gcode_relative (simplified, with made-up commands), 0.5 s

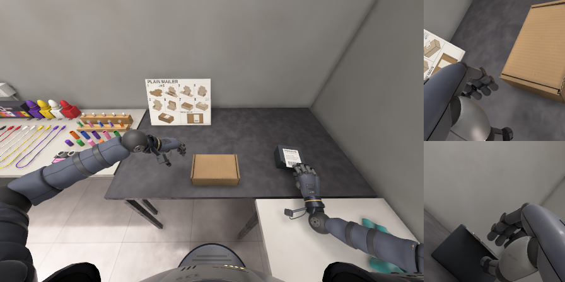R 475 -399 78, 87 -14 -47, 49 14 86, 25, tips 15 27 124, 21 67 125, 4 66 125, -13 67 122, -27 68 110. L 494 160 150, 0 0 -100, -77 64 0, 60, tips 15 -10 125, 21 -84 126, 4 -85 126, -13 -85 121, -27 -87 109. Base. Head 0 48. Camera 129 0 672, 67 0 -74, 0 -100 0

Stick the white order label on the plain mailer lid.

T1 G91 G1 X18.1 Y-3.9 Z-0.3 A0.0 B0.0 C0.0 S14.1
T1 M100 (thumb) 0.5 5.5 -0.2
T1 M100 (index) 0.0 -4.6 0.1
T1 M100 (middle) 0.0 -7.8 0.3
T1 M100 (ring) 0.0 -7.7 -0.1
T1 M100 (little) 0.0 -9.5 0.0
